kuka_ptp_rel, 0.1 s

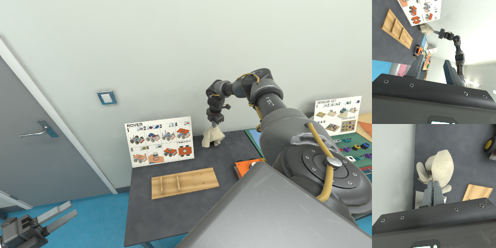R joints 87 55 -123 59 -57 6 17, 525 -641 1005, 4 -17 -99, -99 13 -6, 2. L joints 55 55 -86 106 -9 29 142, 471 130 1131, 9 -98 -17, -1 -17 98, 48. Torso joints 937. Base. Head -40 42. Camera 115 -54 1640, 57 -48 -67, -64 -77 0

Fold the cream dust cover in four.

R: PTP_REL {A1 0.55, A2 1.11, A3 0.55, A4 1.30, A5 -0.08, A6 -0.12, A7 0.45}
R: GRIP(0.0)
